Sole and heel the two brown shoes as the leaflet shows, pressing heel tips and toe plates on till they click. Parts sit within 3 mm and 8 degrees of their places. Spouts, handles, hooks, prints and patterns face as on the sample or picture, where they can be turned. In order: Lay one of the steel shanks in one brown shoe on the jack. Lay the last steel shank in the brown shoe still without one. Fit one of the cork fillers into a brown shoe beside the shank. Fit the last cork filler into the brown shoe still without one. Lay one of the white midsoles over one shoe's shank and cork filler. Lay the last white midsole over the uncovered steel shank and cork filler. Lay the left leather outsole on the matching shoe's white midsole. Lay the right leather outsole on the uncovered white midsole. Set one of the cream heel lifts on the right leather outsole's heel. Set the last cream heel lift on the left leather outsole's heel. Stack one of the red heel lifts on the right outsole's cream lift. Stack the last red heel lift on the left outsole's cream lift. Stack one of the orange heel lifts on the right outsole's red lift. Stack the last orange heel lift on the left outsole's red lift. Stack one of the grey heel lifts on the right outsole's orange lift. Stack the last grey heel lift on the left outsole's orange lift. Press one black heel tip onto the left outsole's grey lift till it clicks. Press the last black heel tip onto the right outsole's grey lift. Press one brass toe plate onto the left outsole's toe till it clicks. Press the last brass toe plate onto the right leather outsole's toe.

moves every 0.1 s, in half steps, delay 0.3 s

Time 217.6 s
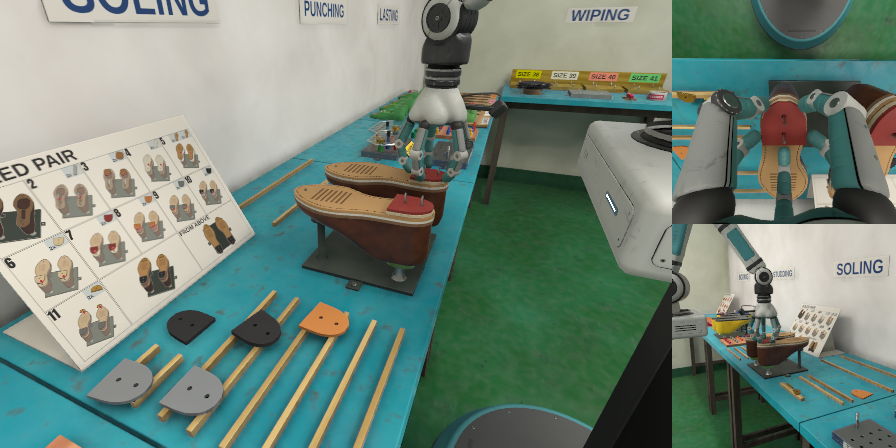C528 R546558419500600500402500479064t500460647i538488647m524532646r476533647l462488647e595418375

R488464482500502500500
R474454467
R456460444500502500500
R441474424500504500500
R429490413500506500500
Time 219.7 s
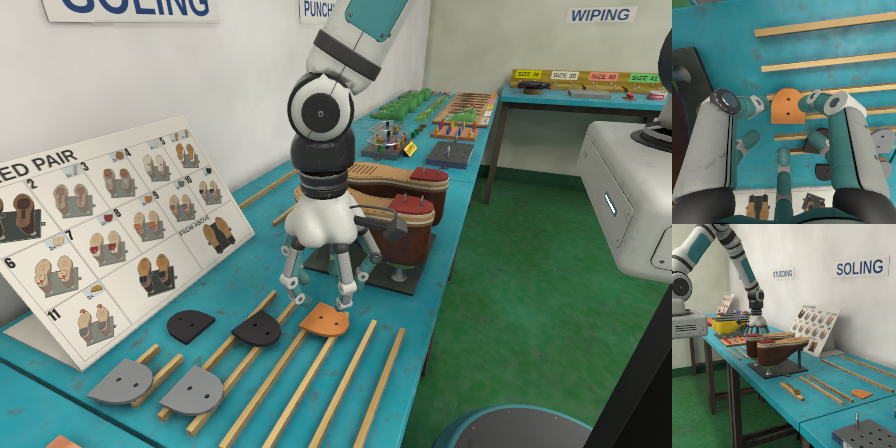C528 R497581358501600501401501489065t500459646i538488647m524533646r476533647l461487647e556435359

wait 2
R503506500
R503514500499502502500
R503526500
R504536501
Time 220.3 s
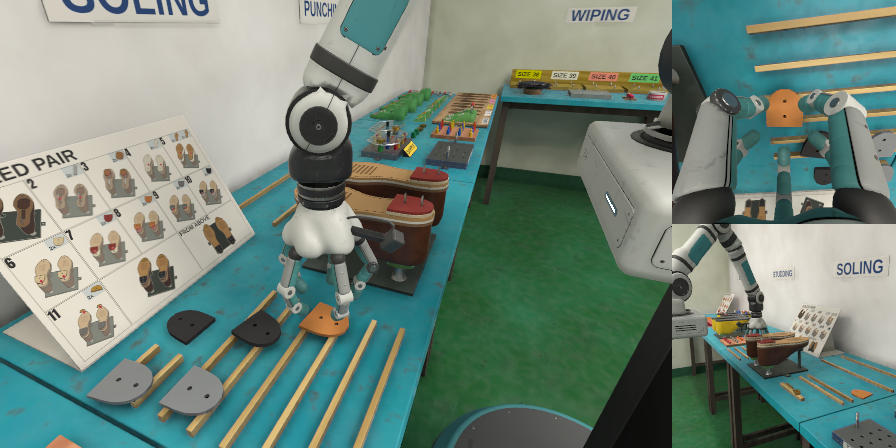C528 R496583357500600500401501489065t500459646i538488647m524533646r476533647l461487647e554436358

R503534500
R504526498
R503516500
hold
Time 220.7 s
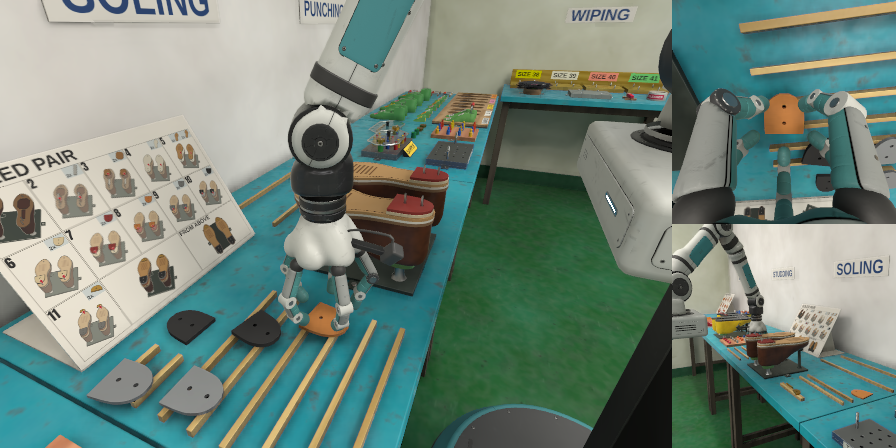C528 R496589357500600500400500490065t500459646i538488647m524533646r476533647l461487647e550439358

R502500501
Rt500501500i498501500m499499500r501499500l502501500
Rt500505500i495502500m497496500r503496500l506502500
Ri495502500
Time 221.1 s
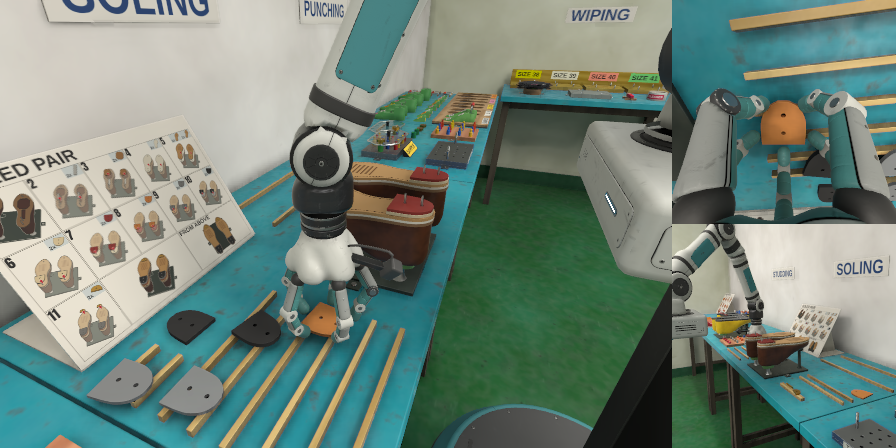C528 R496593356500600500400500490065t500459646i538488647m524533646r476533647l461487647e548442358

Rt500505500i495502500m498496500r503496500l506502500
Rt500499500i499500499m497496500r501499500l501501499
Rt500499500m497496500
Rt500504499i494501498m498497499r503496499l506502498
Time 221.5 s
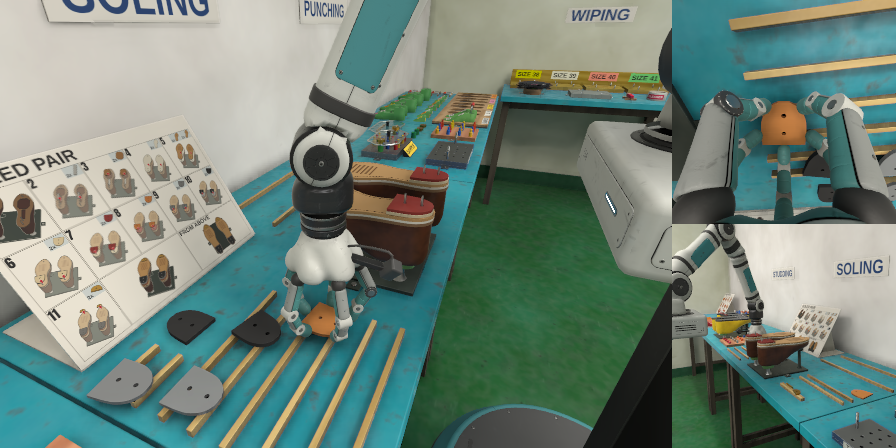C528 R496593356500600500400500490059t500462647i536489647m522530646r478530647l465488647e548442358

Rt500506499i491502498m497495498r504494498l509503498
hold
Rm496495498
Rt500504498i494502498r503495498
Rt500502499l507503498
R503500502
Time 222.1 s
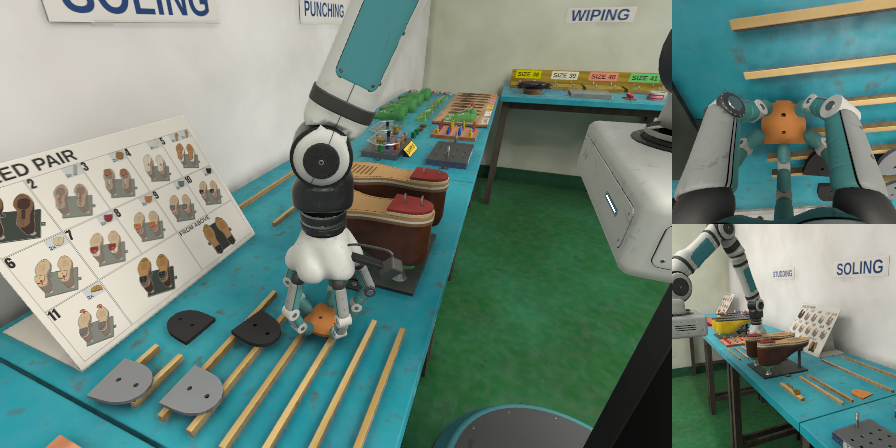C528 R496592356500600500400500490051t500466646i532490646m520527646r480527646l468489647e548442358

hold
R504498501
R504496501
R502494501
R502490501
R502488501
R503488500
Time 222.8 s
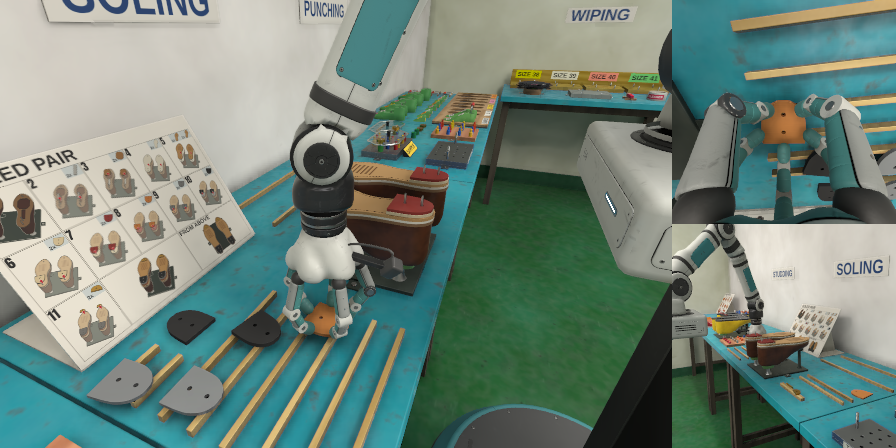C528 R496592356500600500400500490049t500468645i532490646m520526646r480526646l468489647e548442358

R502488501
R502490501
hold
hold
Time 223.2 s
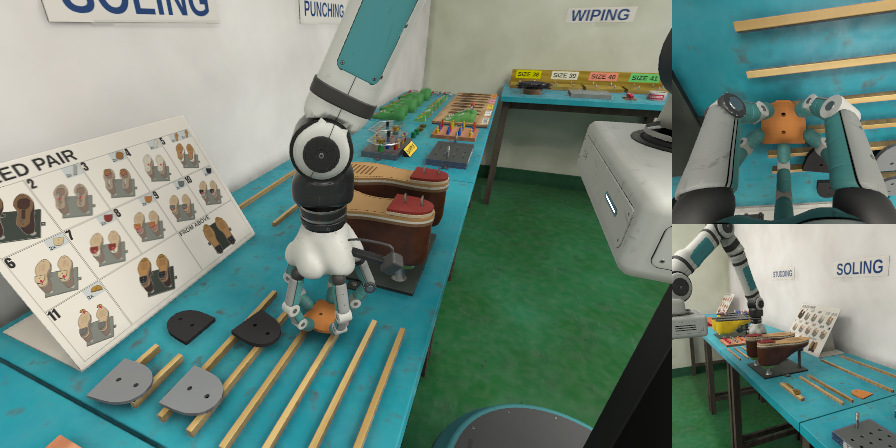C528 R496590356500600500400500490049t500468645i532490646m520526646r480526646l468489647e549440358

hold
R505492503
R508484506
R515470510
R521458515
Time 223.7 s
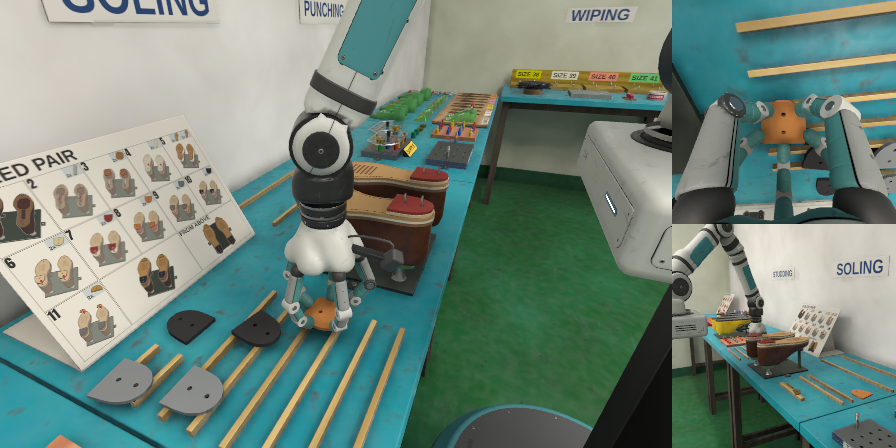C528 R496589356500600500400500490049t500468645i532490646m520526646r480526646l468489647e550440358

R530438524500498500500
R537422531500496500500
R543410536500496500500
R548406539500496500500
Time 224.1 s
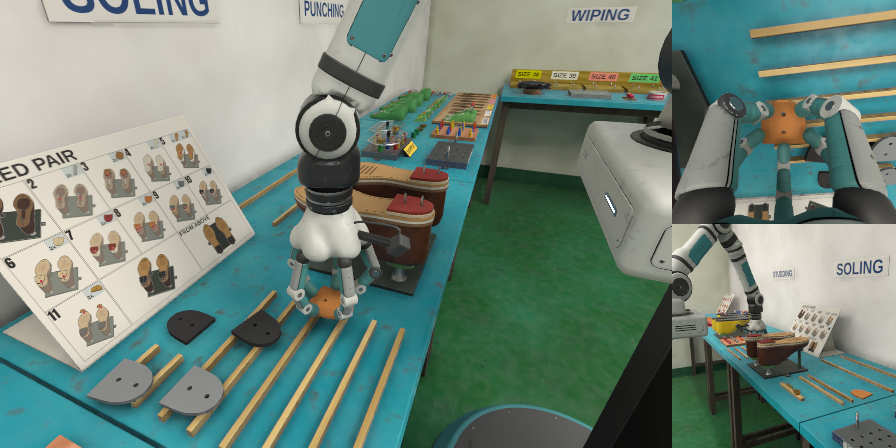C528 R499584358500600500400500490049t500468645i532490646m520526646r480526646l468489647e555436359

R550404543501496498500
R554410545501496498500
R557424548500496500500
R561440548500496500500
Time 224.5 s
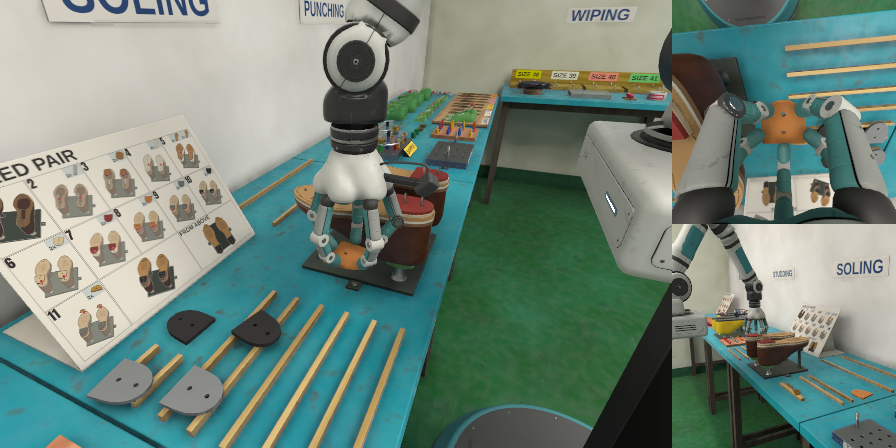C528 R507566366499600500401499487049t500468645i532490646m520526646r480526646l468489647e572424362

R559462549501494498500
R555482546
R547500538501496498500
R535510530
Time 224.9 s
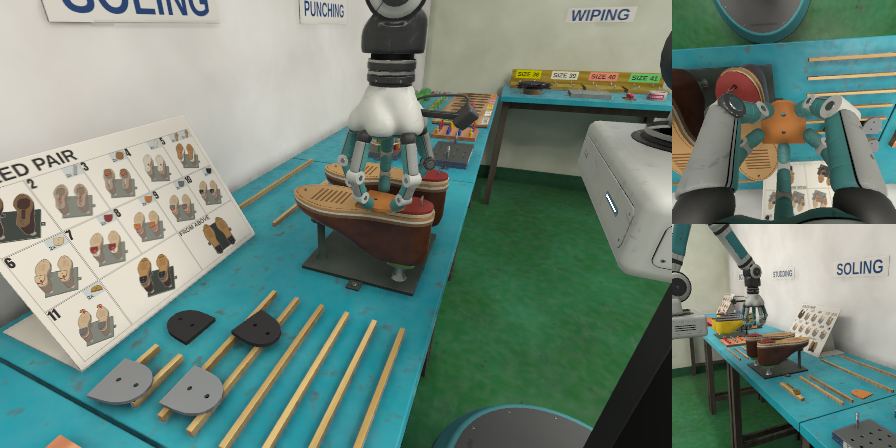C528 R519549375499600500401499484049t500468645i532490646m520526646r480526646l468489647e593417363

R524510522
R515508513
R507504505500498500500
hold
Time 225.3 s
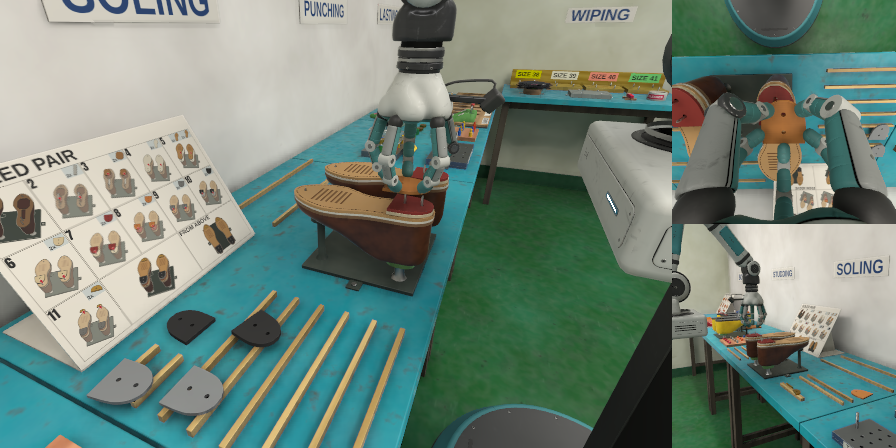C528 R528548383499600500402499481049t500468645i532490646m520526646r480526646l468489647e600416363

hold
hold
hold
R502502501
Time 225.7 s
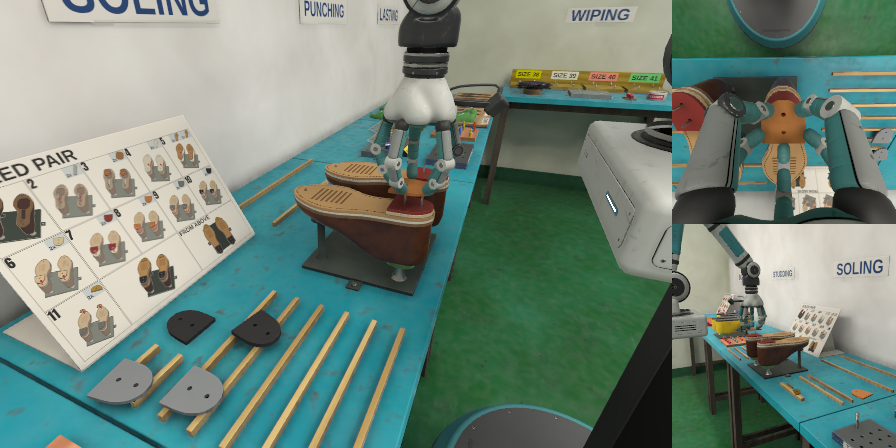C528 R531550385500600500402500480049t500468645i532490646m520526646r480526646l468489647e600416364

R502506501
R503510502
R503512502
R502516501
R502518501
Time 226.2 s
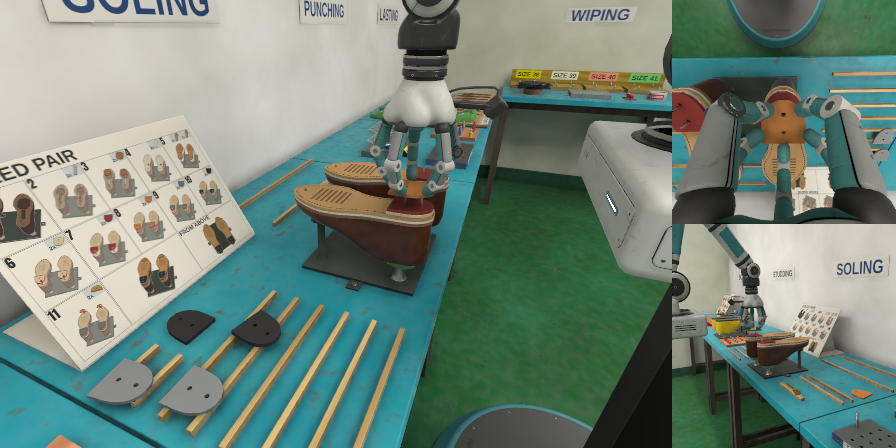C528 R531550385500600500402500480049t500468645i532490646m520526646r480526646l468489647e600416364

R502516501
R502516501
R502512501
hold
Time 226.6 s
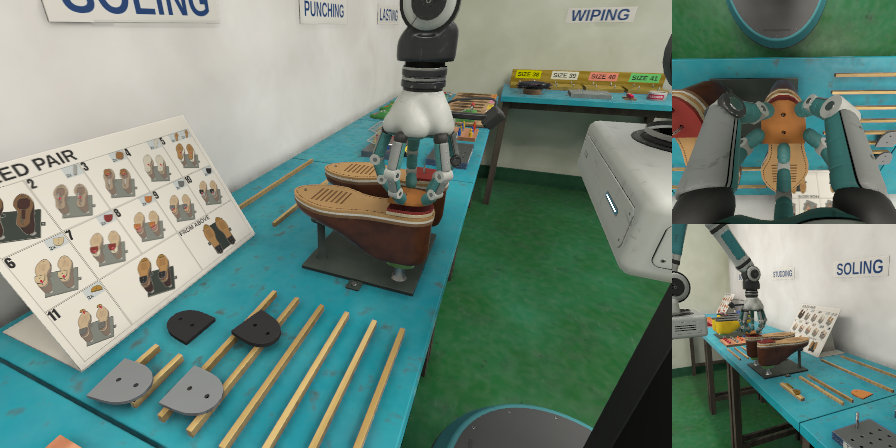C528 R531554385500600500402500480049t500468645i532490646m520526646r480526646l468489647e597416365

hold
R503502502i495501499m497498499r502497499l506503498
Rt500497501i499500500m499501500r500501500l501501499
Rt500494501i504498500m502504500r497504500l497499499
Rt500493502i505498501m503505501r497505501l495499500
Rt500495501i506497501r497505501l494499501
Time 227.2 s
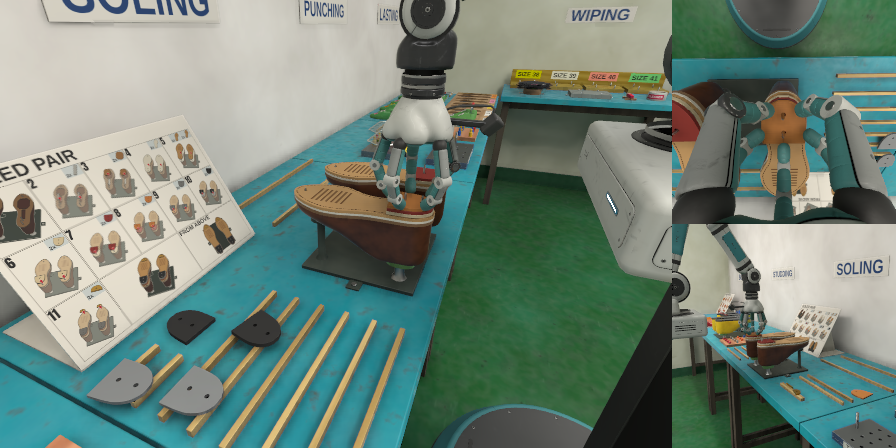C528 R531556385500600500402500480050t500468645i532490646m520526646r480527646l468489647e594417365

R502500501i505498500m502503500
Ri503499500r499501500l498500500
Ri501500500
Ri499500500
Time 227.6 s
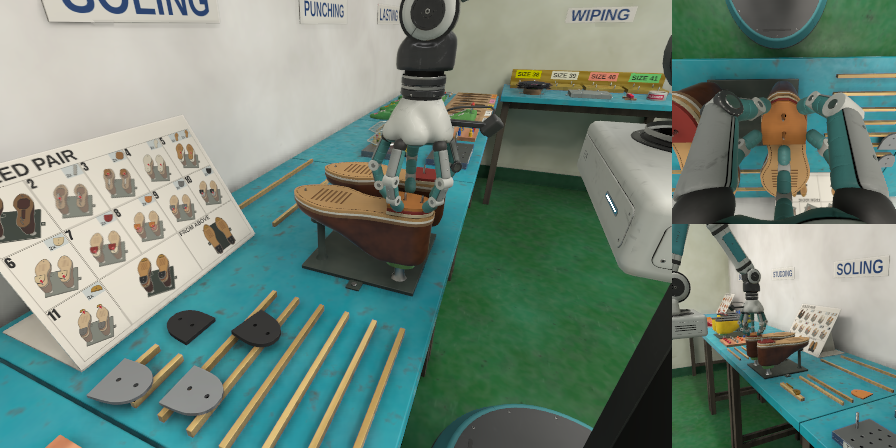C528 R531557385500600500402500480061t500461647i537488647m523531647r478531647l463488647e594417365

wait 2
R502490501
R503482507t500498500i501500500m500501500r499501500l499499500
R502470521
R503462541500502500500t500499500r499501500
R501466567
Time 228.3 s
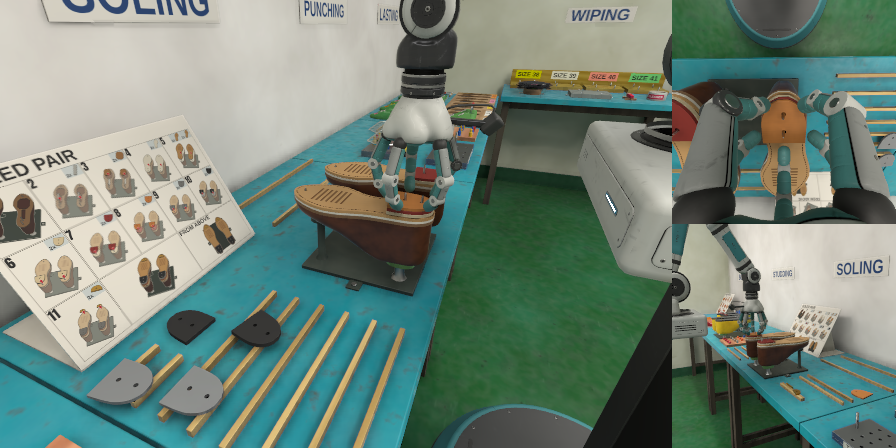C528 R530555385500600500402500480063t500461647i537488646m524532646r477532647l462488647e595417365

R501476592500502500500
R501492609
R501502616501502498500
R500510618501504498500
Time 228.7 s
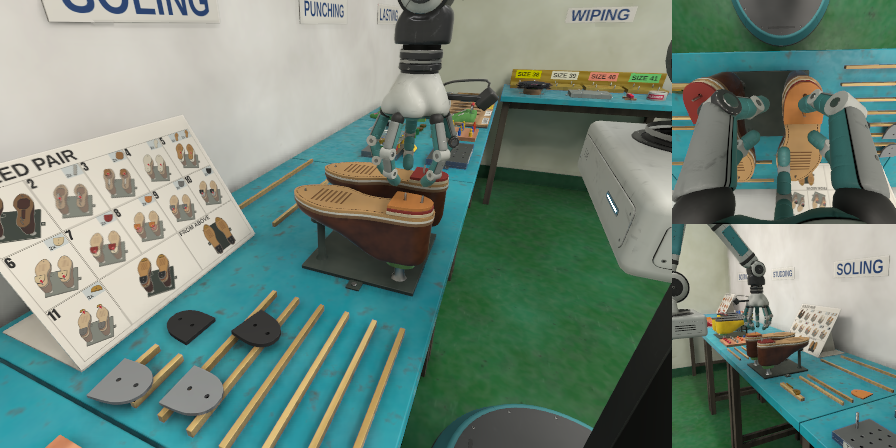C528 R531549396499600500402499481065t500459647i538488646m524533647r476533647l461487647e599416366

R500514618
R501518616
R501522616502502501500
R502526614
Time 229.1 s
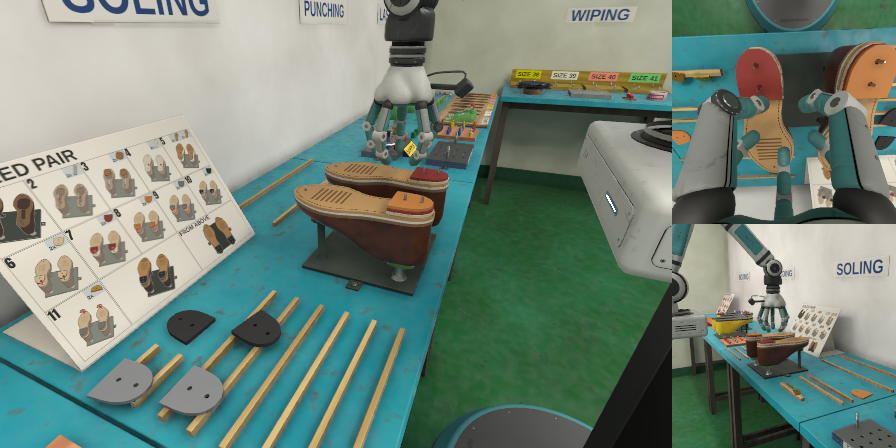C528 R530549420500600499401500483065t500459647i538488646m524533647r476533647l461487647e592418374

R502530614503502500500
R502534612503504500500
R500538610
R501540609
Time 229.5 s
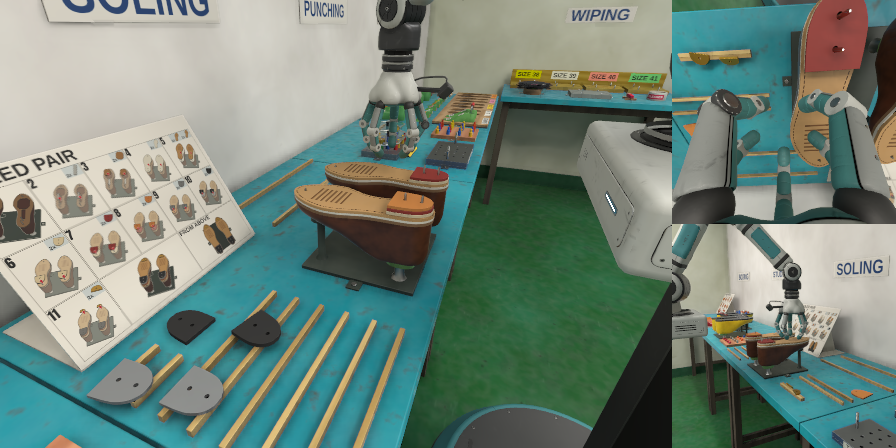C528 R530555445500600499401500484065t500459647i538488646m524533647r476533647l461487647e584424388

R501544606501502498500
R501546606
R499548605502502501500
R499548605
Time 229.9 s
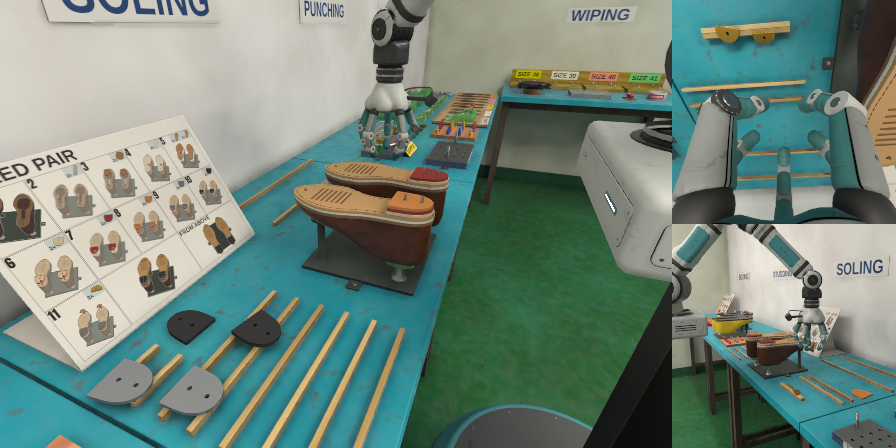C528 R530562466500600499401500486065t500459647i538488646m524533647r476533647l461487647e578434404

R499548605502504501500
R501548606
R500546603
R501542592503502500500
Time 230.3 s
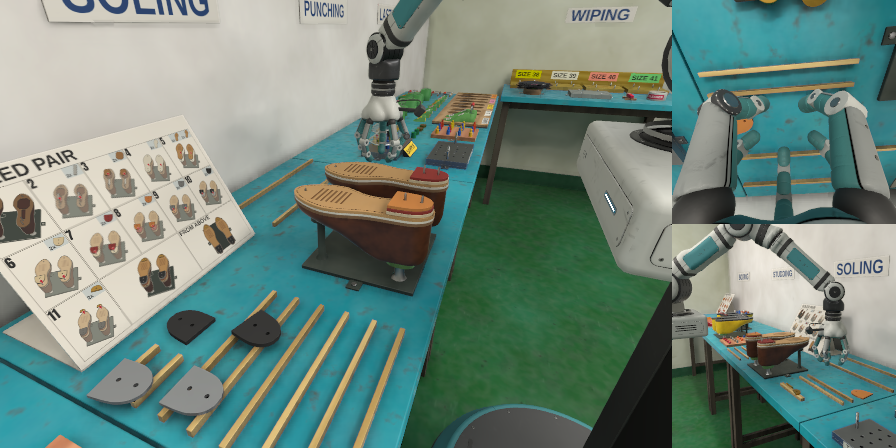C528 R530573492500600499401500488065t500459647i538488646m524533647r476533647l461487647e574450420

R500534576
R497522552
R499512529
R500504510
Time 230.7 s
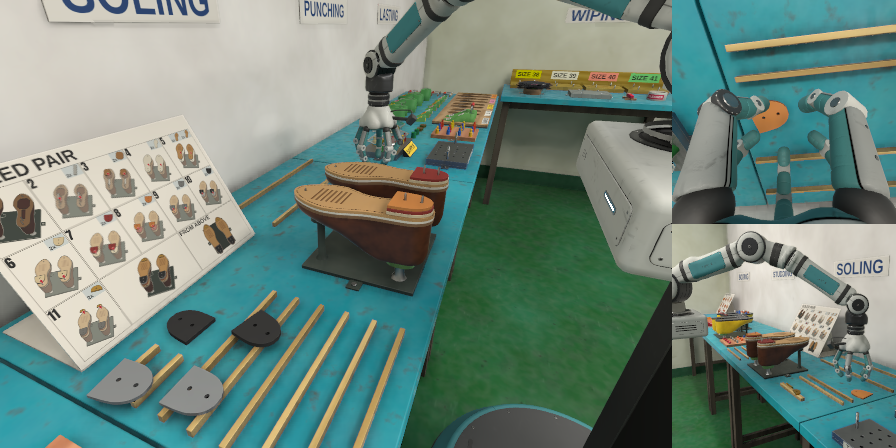C528 R530583513501600499401501490065t500459647i538488646m524533647r476533647l461487647e573471433

hold
hold
hold
R501498498
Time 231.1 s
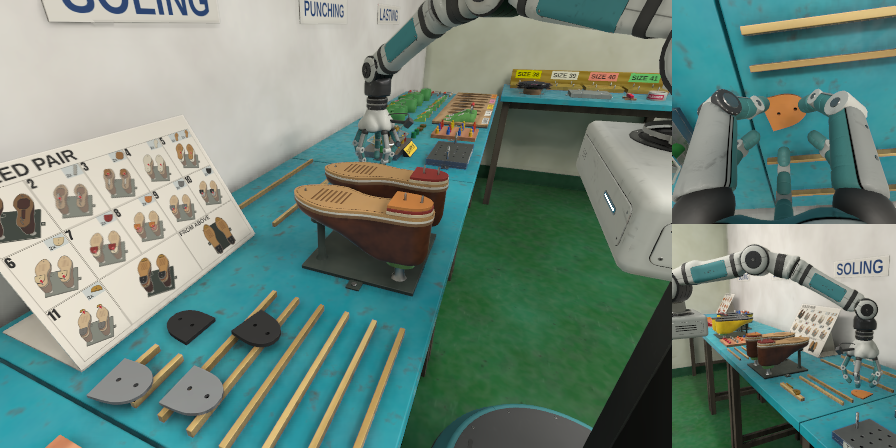C528 R530586519501600500401501490065t500459647i538488646m524533647r476533647l461487647e573481436

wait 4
R500496497
R499496494
hold
hold
hold
R501504496
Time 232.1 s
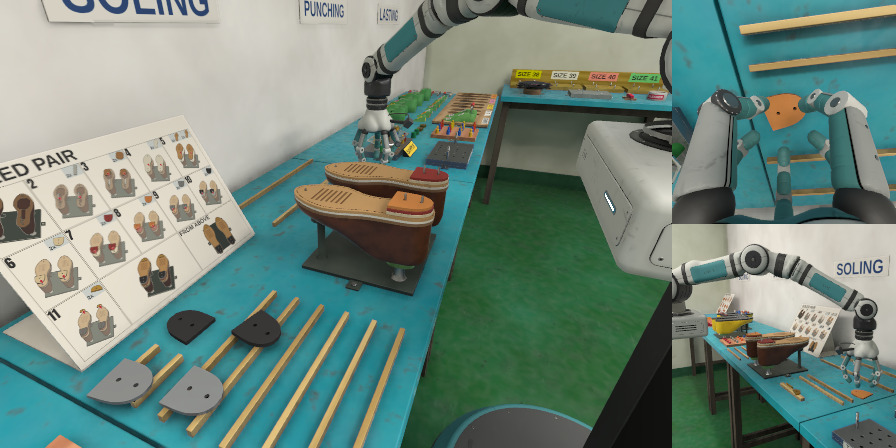C528 R530586519501600500401501490065t500459647i538488646m524533647r476533647l461487647e572481436

R501512496
R501526496
R501536496500502503500
R501534496
R501526496
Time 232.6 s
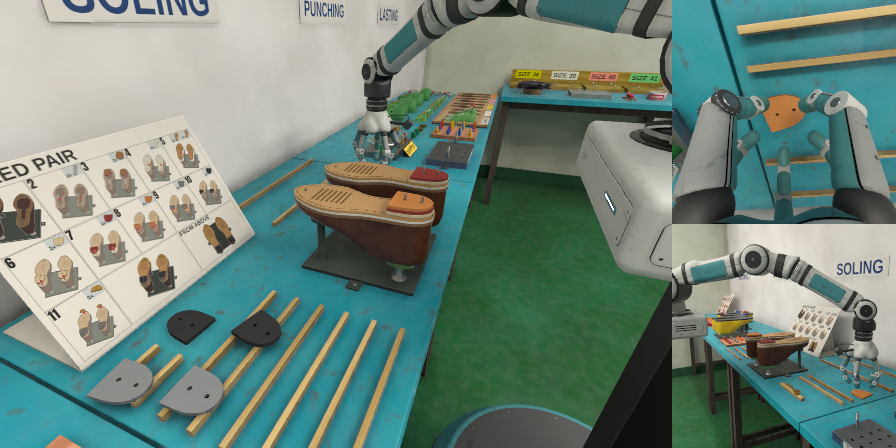C528 R530587518501600500401501490065t500459647i538488646m524533647r476533647l461487647e572482436

R500514497
R501504498
R501500498
Rt500502500i499500500m499499500r501499500l502501500
